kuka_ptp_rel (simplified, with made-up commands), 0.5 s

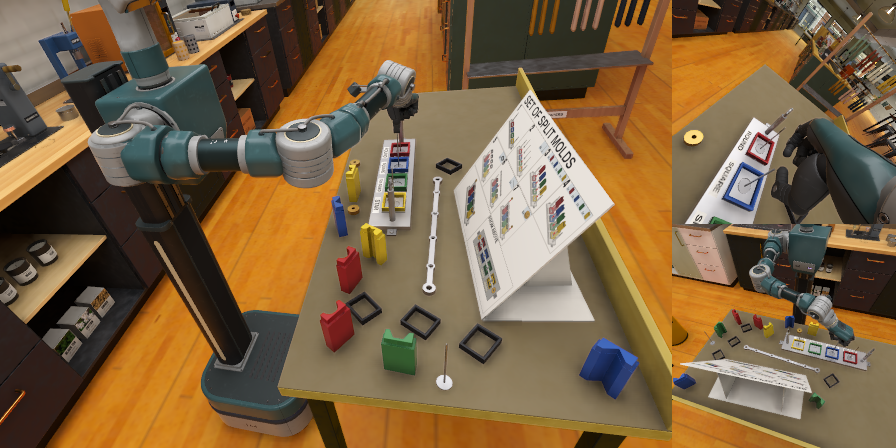R joints 84 -5 -84 66 100 -51 -26, 511 308 991, 0 14 -99, -1 99 14, 6, tips 17 32 106, 18 63 108, 6 43 74, -10 40 66, -22 39 59. Torso joints 686. Base. Camera 640 -692 1481, -27 73 -62, 96 23 -14

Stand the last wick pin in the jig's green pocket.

PTP_REL {A1 3.15, A2 12.38, A3 -0.21, A4 12.67, A5 -2.12, A6 0.56, A7 9.45}
GRIP(6.5)
